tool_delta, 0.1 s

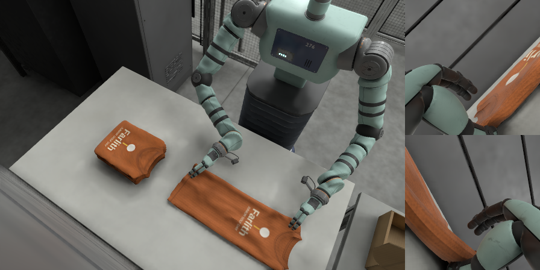R -10 994 449, -68 66 -32, -38 -70 -61, 51, tips 13 7 104, 18 71 105, 3 71 105. L 346 995 258, -49 71 -51, 48 70 52, 51, tips 13 -8 104, 18 -71 106, 3 -71 105. Base. Camera 1028, 2 85 53, 100 -2 0

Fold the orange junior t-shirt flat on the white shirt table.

R499496496500500500505t501495500i500500500m500500501 L501505497500500500509t499509500i500500500m500500500 B500500500
